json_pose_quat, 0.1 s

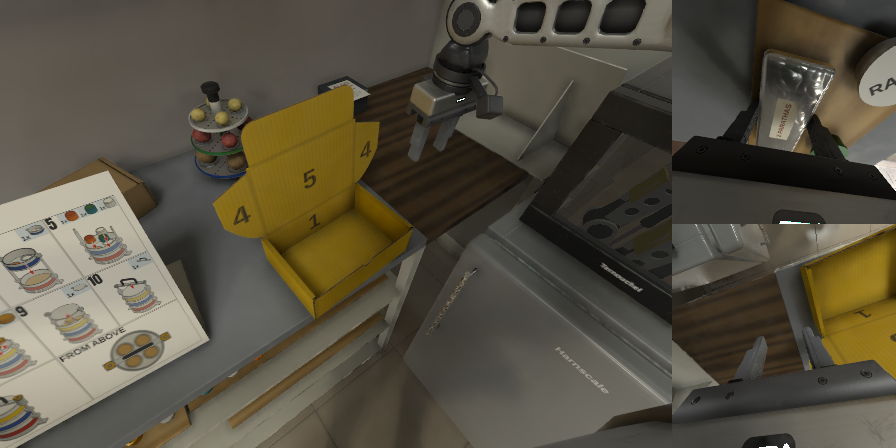R 531 -254 192, 7 5 -100, -36 93 2, 50. L 256 753 27, -10 23 -97, -92 -40 0, 67. Base. Head -10 50. Camera 116 -13 518, 63 -11 -77, -17 -98 0
{"right": {"position": [0.531, -0.254, 0.192], "rotation": [0.041, -0.183, 0.982, 0.016], "gripper": 0.050}, "left": {"position": [0.256, 0.753, 0.027], "rotation": [0.068, -0.831, 0.542, 0.106], "gripper": 0.067}, "base": [0.000, 0.000, 0.000], "head": [-0.176, 0.874]}

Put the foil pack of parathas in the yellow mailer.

{"left": {"position": [0.254, 0.752, 0.057], "rotation": [0.066, -0.831, 0.542, 0.105], "gripper": 0.065}}
